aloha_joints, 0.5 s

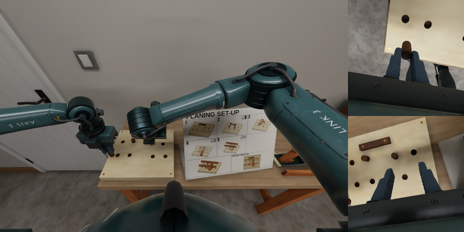R joints 98 -1 -105 102 -114 81 -73, 426 82 170, 49 0 -87, 0 -100 0, 45. L joints 97 65 -107 122 -93 80 -123, 376 267 140, -1 1 -100, 1 -100 -1, 17. Torso joints 479. Base. Head 0 41. Camera 113 1 555, 75 0 -66, 0 -100 0
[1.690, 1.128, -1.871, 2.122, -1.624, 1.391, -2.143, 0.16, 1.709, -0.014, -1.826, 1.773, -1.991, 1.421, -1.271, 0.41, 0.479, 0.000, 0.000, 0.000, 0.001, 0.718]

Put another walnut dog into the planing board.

[1.577, 0.897, -1.896, 1.937, -1.688, 1.277, -2.076, 0.00, 1.777, 0.285, -1.695, 2.113, -1.740, 1.496, -1.303, 0.41, 0.479, 0.000, 0.000, 0.000, 0.001, 0.718]
